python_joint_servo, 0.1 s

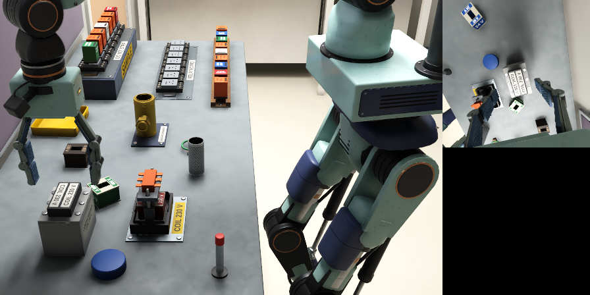R joints -9 57 20 64 -18 63 -49, 630 206 929, -1 0 -100, 98 -21 -1, 94. Torso joints 399. Base. Camera 527 1031 1451, -17 -84 -51, -98 20 0
arm.servo_j([-0.154, 0.993, 0.341, 1.111, -0.317, 1.101, -0.862])
arm.gripper.move(0.094)
torso.move(0.399)
base.move(0.000, 0.000, 0.000)

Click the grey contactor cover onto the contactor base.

arm.servo_j([-0.159, 1.009, 0.337, 1.094, -0.321, 1.093, -0.862])
